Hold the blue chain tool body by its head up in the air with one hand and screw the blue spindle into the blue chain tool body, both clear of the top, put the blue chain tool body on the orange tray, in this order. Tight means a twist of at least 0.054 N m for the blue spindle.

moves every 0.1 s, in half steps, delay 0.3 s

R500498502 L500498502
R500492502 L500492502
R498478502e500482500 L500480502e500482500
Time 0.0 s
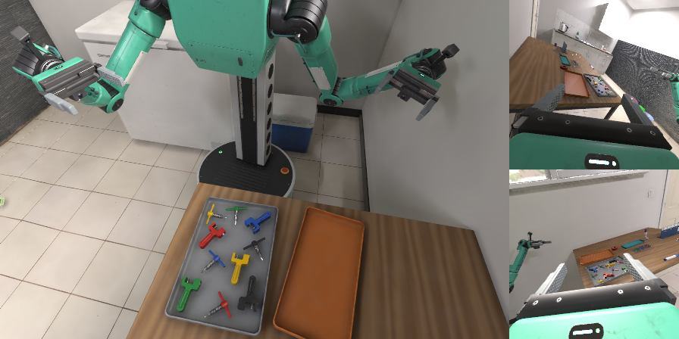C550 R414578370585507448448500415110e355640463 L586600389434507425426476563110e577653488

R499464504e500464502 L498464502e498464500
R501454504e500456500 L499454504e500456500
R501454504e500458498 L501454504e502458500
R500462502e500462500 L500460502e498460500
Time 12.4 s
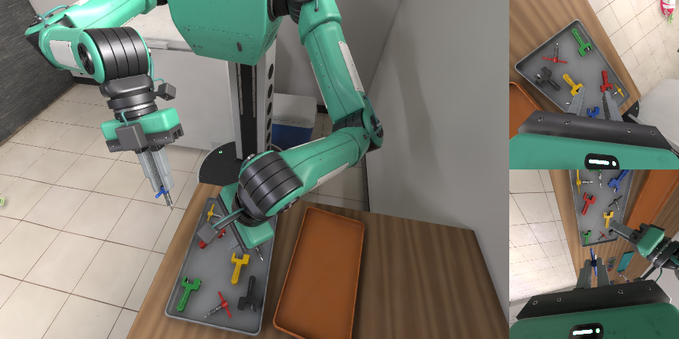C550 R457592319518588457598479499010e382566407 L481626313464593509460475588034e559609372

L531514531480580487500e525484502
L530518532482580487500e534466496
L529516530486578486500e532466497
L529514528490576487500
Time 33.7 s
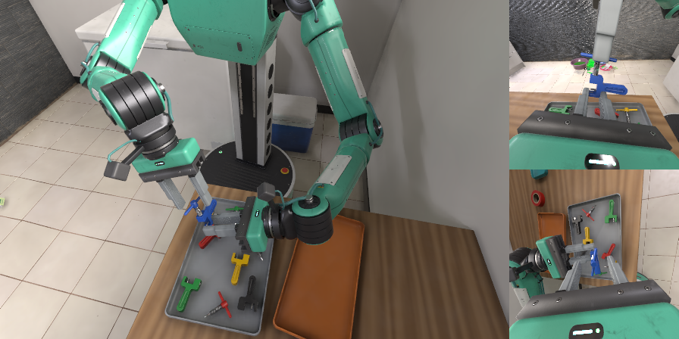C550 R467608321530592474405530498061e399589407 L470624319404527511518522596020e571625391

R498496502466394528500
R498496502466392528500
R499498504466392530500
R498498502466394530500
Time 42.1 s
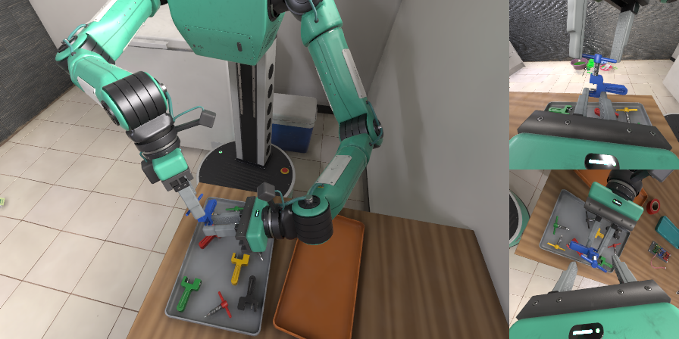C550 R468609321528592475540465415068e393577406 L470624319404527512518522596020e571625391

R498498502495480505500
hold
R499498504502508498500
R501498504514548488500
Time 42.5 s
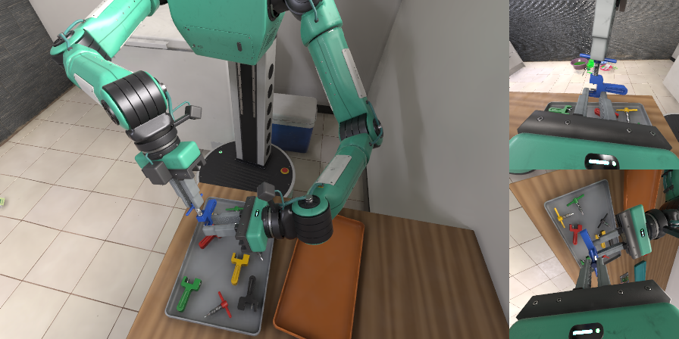C550 R468608321528593475589465470011e392574405 L470624319404527511518522596020e571625391

R501498504526588475500
R501498504532604470500e512520500
R498498502532606470500
R498498502532606470500
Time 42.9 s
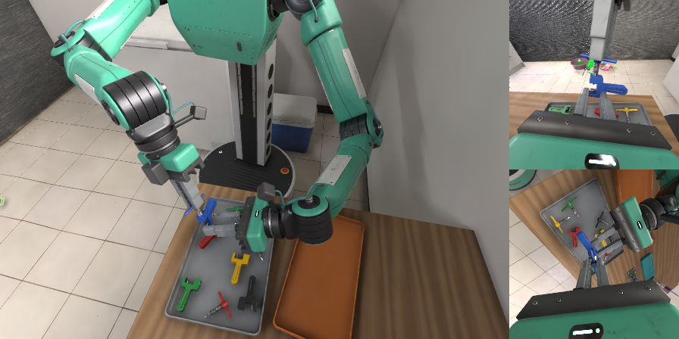C550 R468608321528593474575462446010e392575405 L470624319404527512518522596020e571625391

R499498504532608470500
R499498504534608470500e516522501
R501498504534606470500
R501500504534606470500
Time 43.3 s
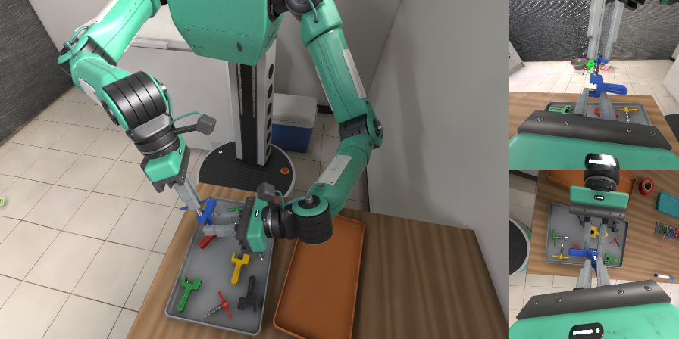C550 R468608321528592474501473404010e394578406 L470624319405527512518522596020e571625391

R501498504534606470500
R501498506534606470500e521522503
R501498506534606470500
R501500506534606470500
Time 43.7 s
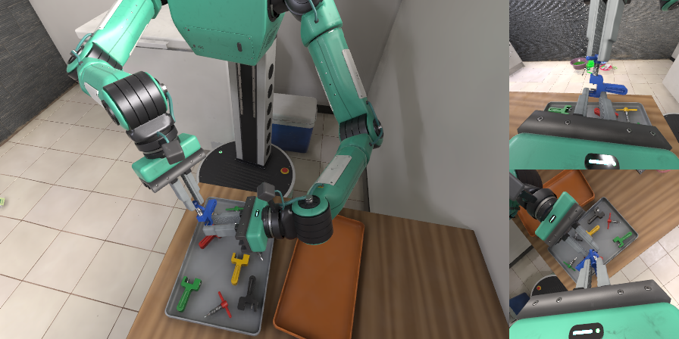C550 R468609320528592474433499426010e396583406 L470624319405527512518522596020e571625391

R501500506532600470500
R501498506519562483500
R501498506507520493500
hold
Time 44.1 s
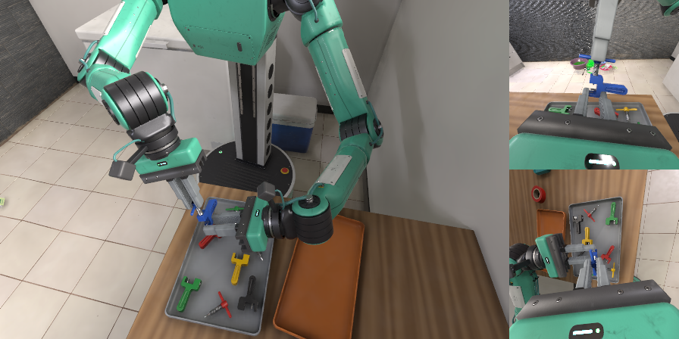C550 R468609321528592474406532512010e399587407 L470624319405528512519523596020e571625391

hold
R503498504488452512540e504492497
R503498504474406525540
R501498504468390530540
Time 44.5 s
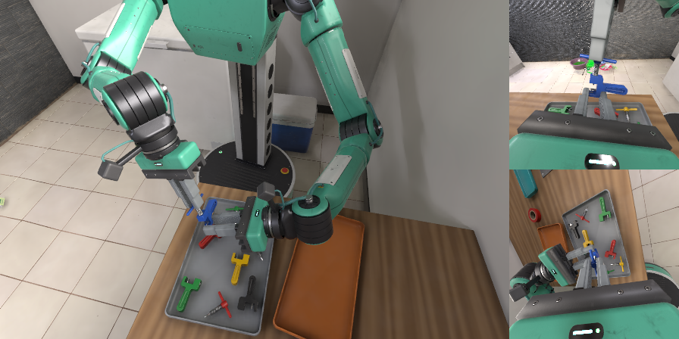C550 R467609321528592473412536531010e400589407 L470625319405528512519523596020e571625391

R497496505466390530532
R499496504466392528500
R499496504468394528500e493484497
R498496502468392530500
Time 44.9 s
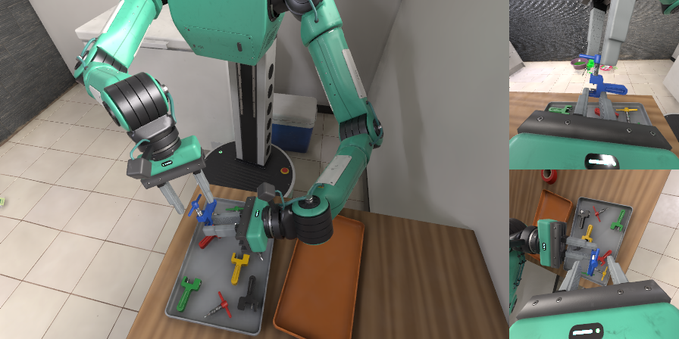C550 R468609321528593474409517463061e398585407 L470624319404527511518522596020e571625391

R498498502468392530500
R498496502468392528500
R499498504468392528500
R498496502466394530500
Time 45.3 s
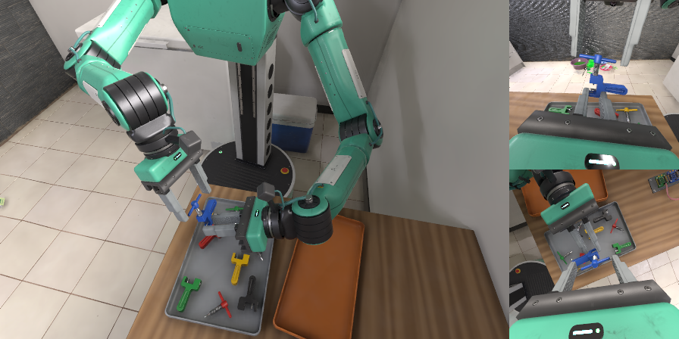C550 R468609321528593475467484407068e395581406 L470624319404527511518522596020e571625391

R498496502466394530460e502490498
R499498504468392528460
R499498504470400527460
R498496502481440517468
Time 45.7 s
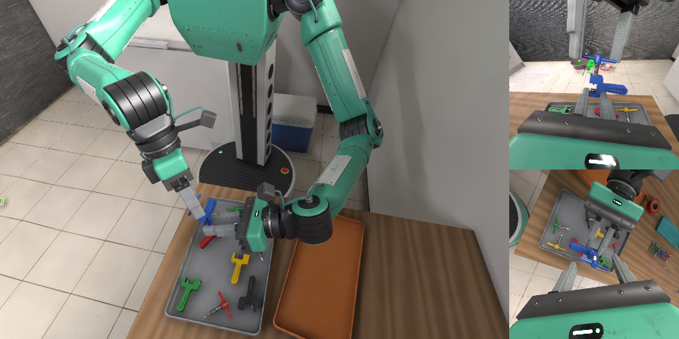C550 R468609321528593474549463421064e393576405 L470624319404527512518523596020e571625391

R501498504495480505500
hold
R499498504502508498500
R499498504514546488500
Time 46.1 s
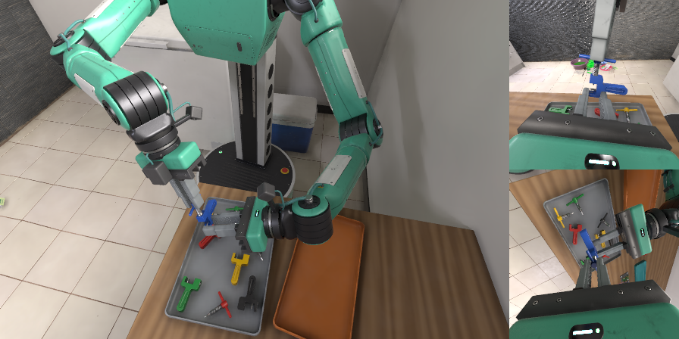C550 R468609321528592474588465469011e392574405 L470624319404527511518522596020e571625391

R498498502526586475500
R501498504532604470500
R501498504532608470500e514520500
R501498504534606470500
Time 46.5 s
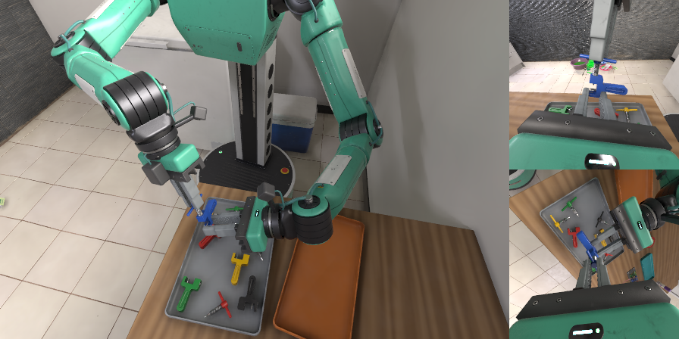C550 R468609321528592474576462446011e392575405 L470624319404527512518522596020e571625391

R499498504534606470500
R499498504534608470500
R499498504534608470500e516522501
R499500504534606470500
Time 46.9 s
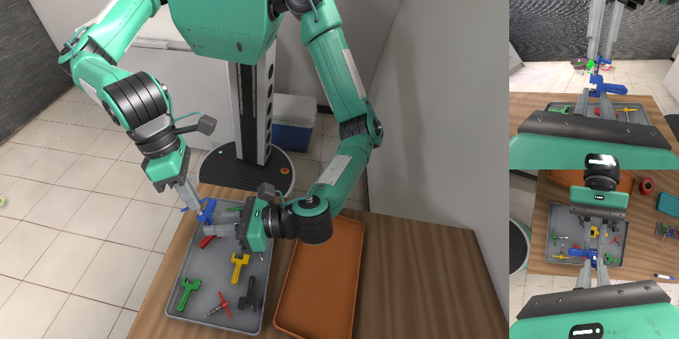C550 R468609321528592474501473404011e394578406 L470624319405527512518522596020e571625391

R501500504532606470500
R501498504532606470500
R501498506534608470500e523522502
R501498506534608470500
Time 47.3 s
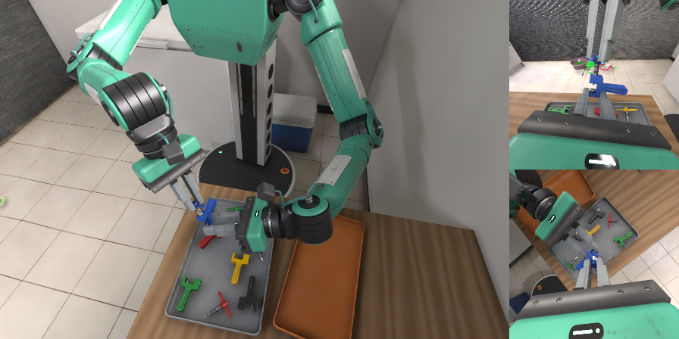C550 R468609320529592474426504433011e396583406 L470624319405527512518522596020e571625391

R501500506532598472500
R501500504519560483500
R501498504505512495540
R501498506488456512540
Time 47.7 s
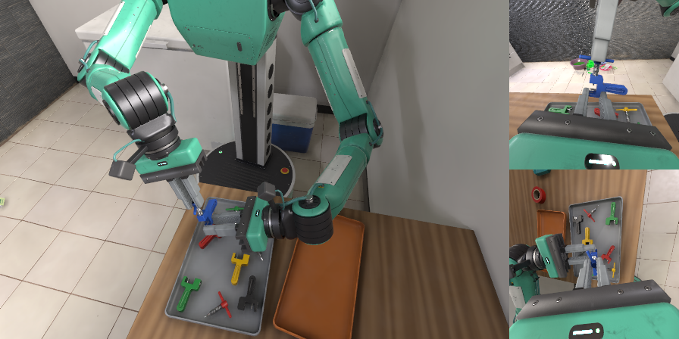C550 R468609321528592473405530502011e399587407 L470624319405527512518523596020e571625391

R501498504474412525540e493484497
R498498502468396528529
R498496502468392528500
R497496505468392530500
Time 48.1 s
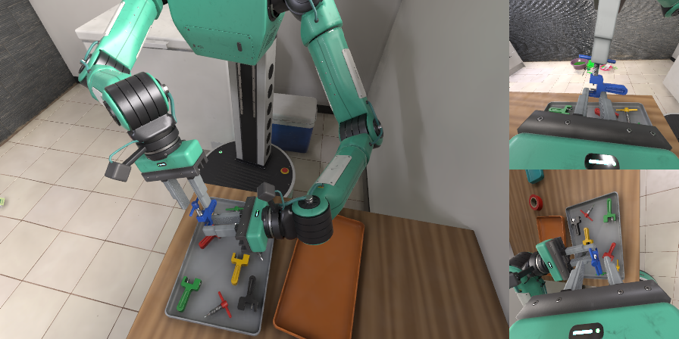C550 R468609321528592474407533515039e399588407 L470624319404527512518523596020e571625391

R497498505466392530500
R498496502466392528500e495486497
R498496502468394530500
R498498502468394530500
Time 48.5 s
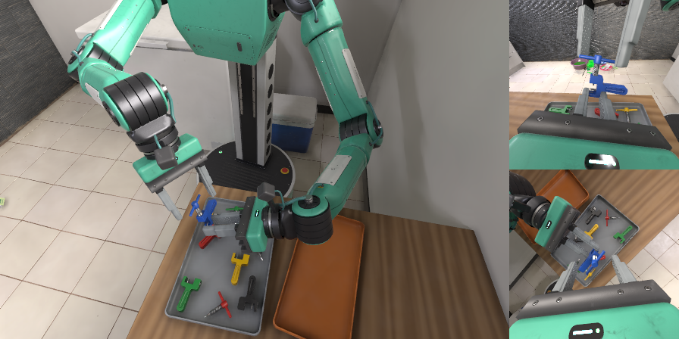C550 R468609321528592474431501428068e396583406 L470624319404527511518522596020e571625391

R499498504468392530500
R499496504468392528500
R498496502468392528500
R498498502466392530500e502490498
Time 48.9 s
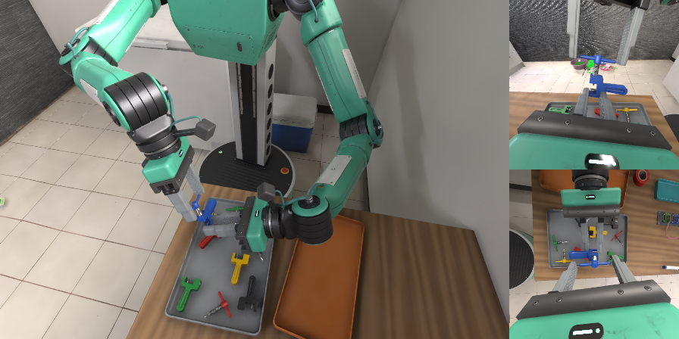C550 R468609321528593474498474403068e394579406 L470624319404527512518522596020e571625391

R498496502468400528500
R499498504483438517500
R499498504495480505500
R501498504
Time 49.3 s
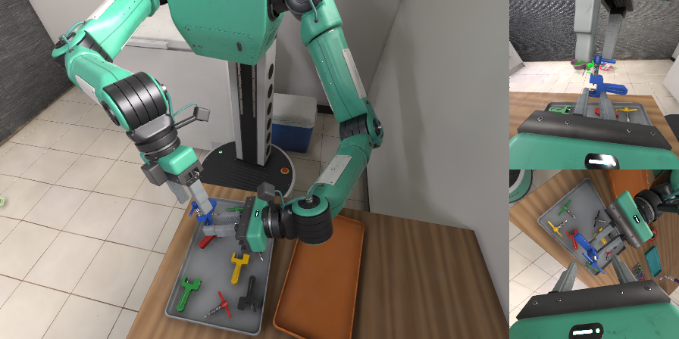C550 R468609321528592474580463453068e392575405 L470624319404527511518523596020e571625391

hold
R498498502498496502462
R499496504491472508500
R501496504484452515460
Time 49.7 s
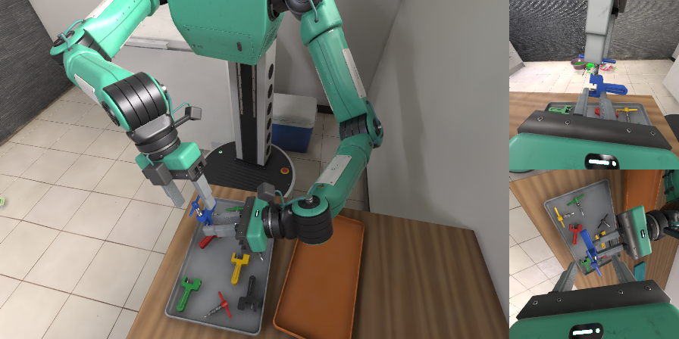C550 R468609321528592474589465470068e392574405 L470624319404527512518522596020e571625391

R500496502487464510464
hold
hold
R499498504502508498500
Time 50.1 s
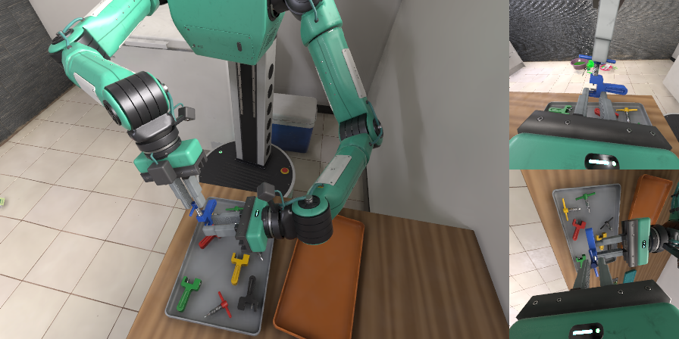C550 R468609321527593474595470494011e392573405 L470624319404527511518523596020e571625391

R499498504512546488500
R498498502526588475500
R498498502532604470500e514520500
R499498504532606470500
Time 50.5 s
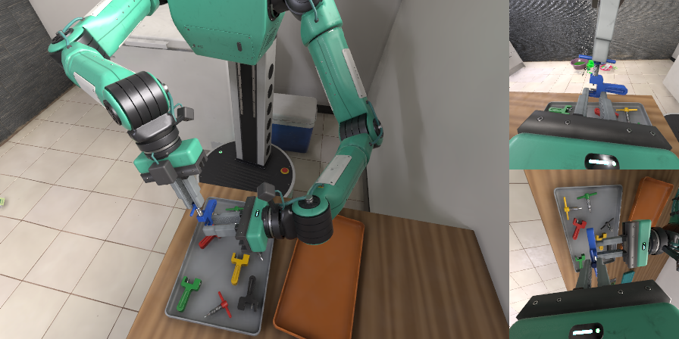C550 R468609321527593474594469489011e392573405 L470624319404527512518523596020e571625391

R499498504532608470500
R499498504531608469500
R499498504531608469500e512524502
R499498504532608470500
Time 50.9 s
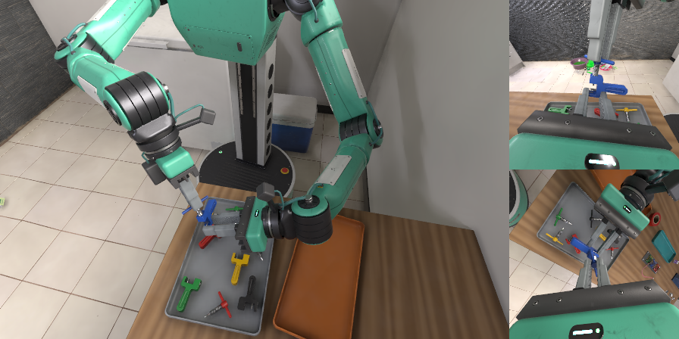C550 R468609321527593474547463420011e393576405 L469624319405527512518522596020e571625391

R501498504534606470500
R499498504533606468500
R499498504531606469500
R501498506534608470500e521522503
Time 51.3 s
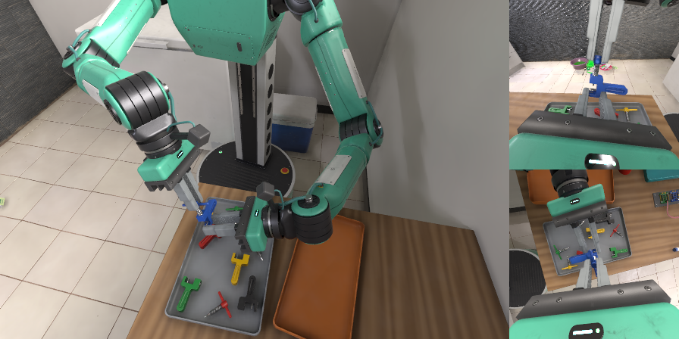C550 R468609321527592473474480405011e395580406 L470624319405528512518523596020e571625391

R501498506534608470500
R501498506533606468500
R501498506533606468500
R501498506530598471500e525524504
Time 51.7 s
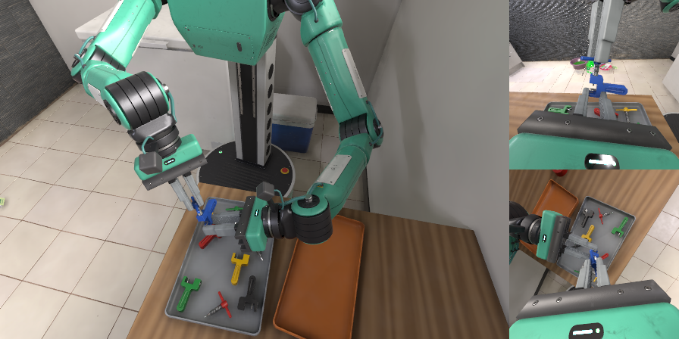C550 R468609320527592473408517466010e397584406 L470624319405528512518523596020e571625391

R503498506519560481500
R503498506505512495540
R501498506487456510540
R501498504473412523540
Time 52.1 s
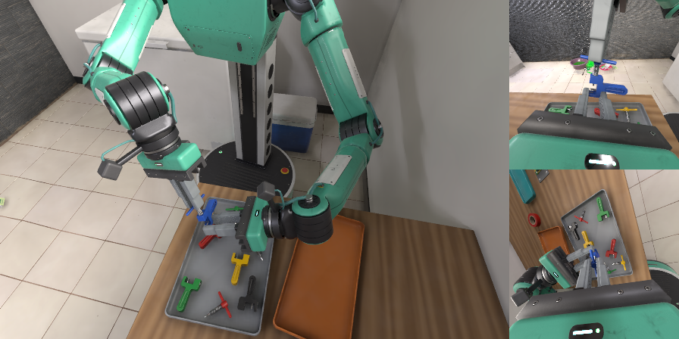C550 R468609320527592473417537542010e401589407 L470624319405528512519523595020e571625391

R498496502468394530532
R499496504468392530500
R499496504468392530500e491482495
R498498502468394530500
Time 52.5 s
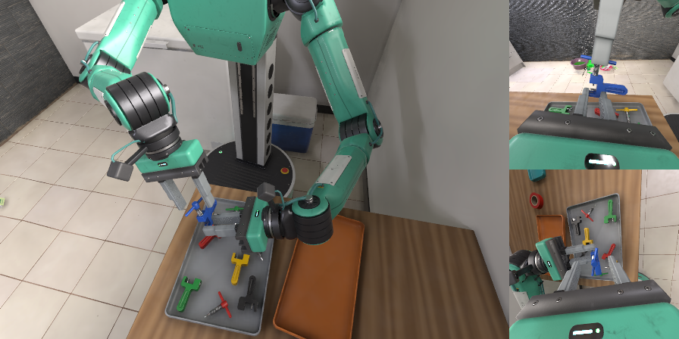C550 R468609321528592473404529500065e400588407 L470624319404527511518522596020e571625391

R498498502468394530500
R498498502468392530500
R499496504468392530500
R499496504468392530500
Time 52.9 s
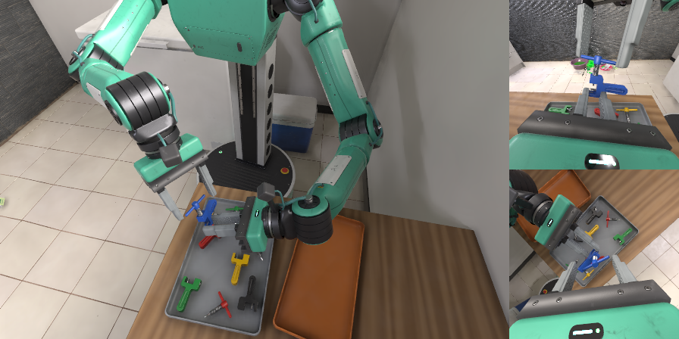C550 R468609321528592474427502432068e396583406 L470624319404527512518522596020e571625391

R498498502468392530500e500488498
R498498502468394530500
R499498504468394530500
R498496502470400527500
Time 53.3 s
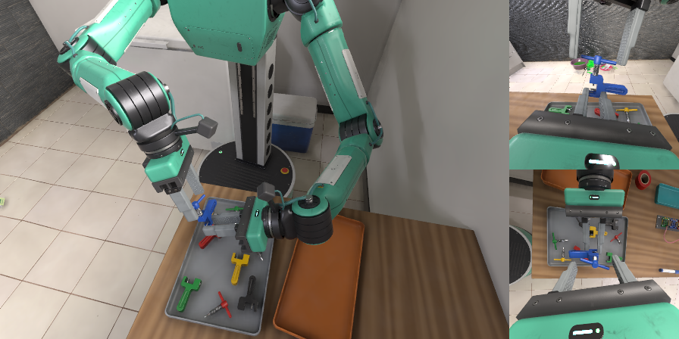C550 R468609321527592474514469406068e394578406 L470624319404527511518523596020e571625391

R498496502483438517500
hold
R501498504500496500500
hold
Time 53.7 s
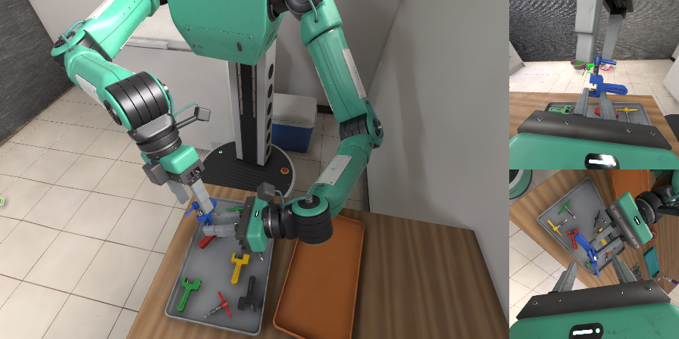C550 R468609321528592473575462446068e392575405 L470624319404527512518522596020e571625391

hold
R499496504499496504462
R501496504497490507460
R500498502497492505460
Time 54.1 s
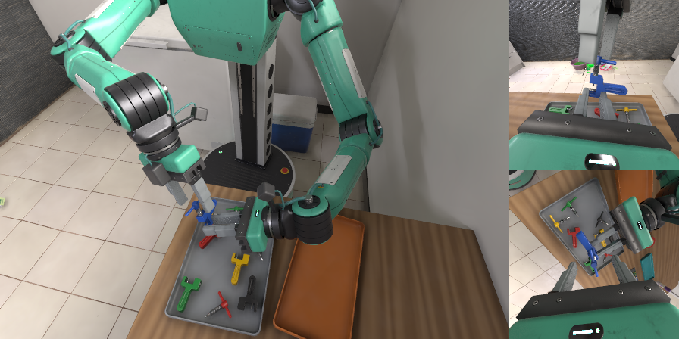C550 R468609321528593474581463455068e392574405 L470624319404527512518522596020e571625391

R498498502498498502460
R499498504500500500500
R499496504
hold
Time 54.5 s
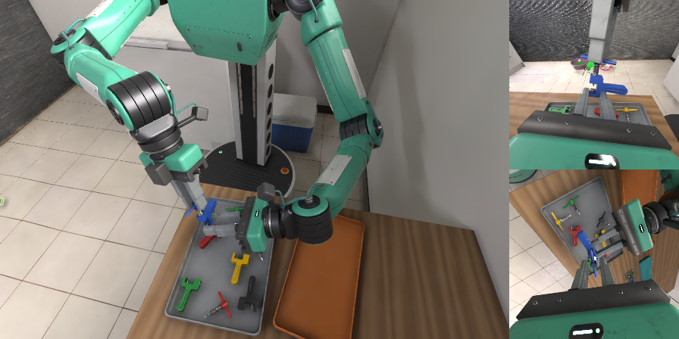C550 R468609321526593474584465459013e393573405 L470624319404527511518522596020e571625391

R499496504502508498500
R499498504512542488500
R498498502523580478500e512516500
R500498502526596473500
R501498504528598473500
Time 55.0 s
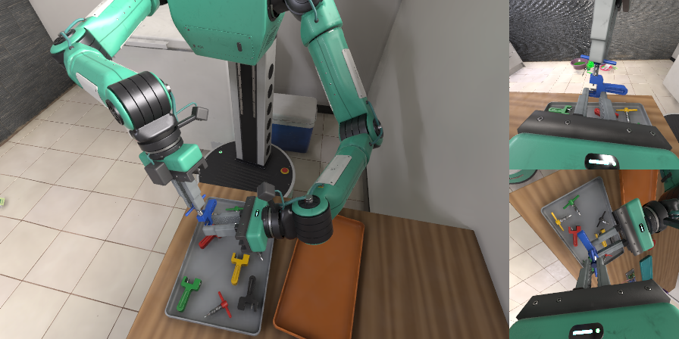C550 R468609321526593474583465457011e393573405 L470624319404527512518523596020e571625391

R499498504528598473500
R499498504528600471500e511520502
R499498504528598471500
R499498504528598473500
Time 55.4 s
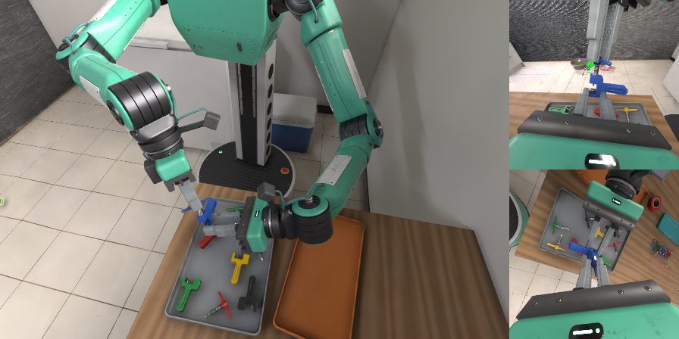C550 R468609321526593474529467410011e394576405 L470624319404527512518522596020e571625391

R501498504528598473500e516520501
R501498504528598473500
R501498506528598473500
R501498506528596473500
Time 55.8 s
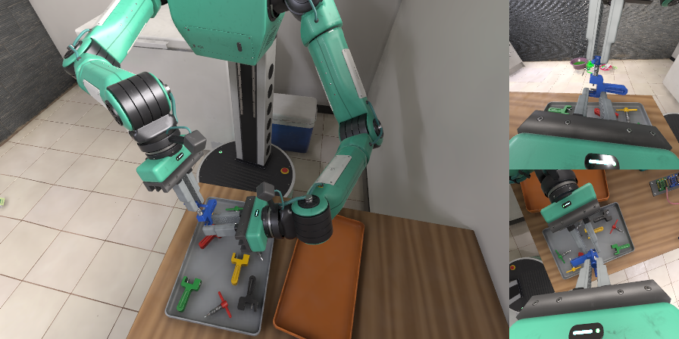C550 R468609320526593474452489413011e396580406 L470624319405527512518523596020e571625391

R501498506524582476500
R501498506519566481500e518516501
R501498506519566481500
R501498506519566481500
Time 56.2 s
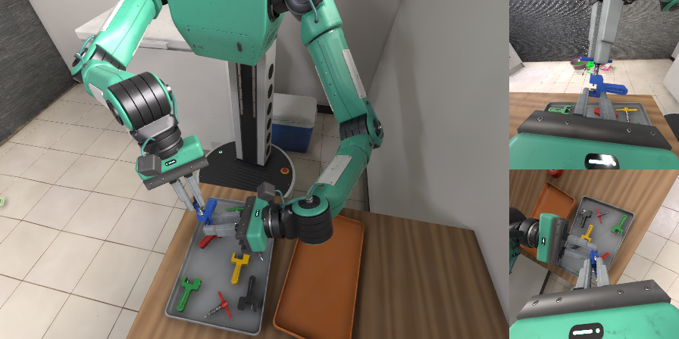C550 R468609320526593473409515462011e398584406 L470624319405527512518523596020e571625391

R501498504512542488500
hold
hold
hold
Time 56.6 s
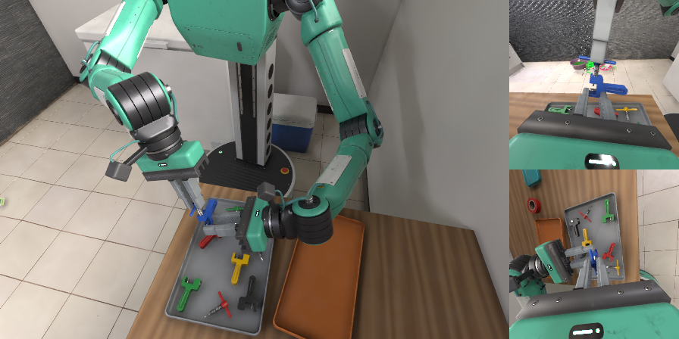C550 R468609320526593473408533524011e400588407 L470624319405527512519523596020e571625391

R501496504500502500519
hold
R501498504
hold
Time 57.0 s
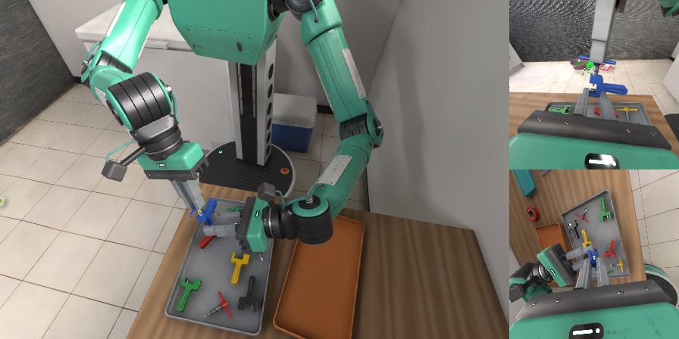C550 R468609320526593474411533530011e401588407 L470624319405527512518523596020e571625391

R495488507 L500502502
R490470512 L504510499
R488450512493500497500 L512514498503498495500
R489432510483498495500 L526514496506498487500
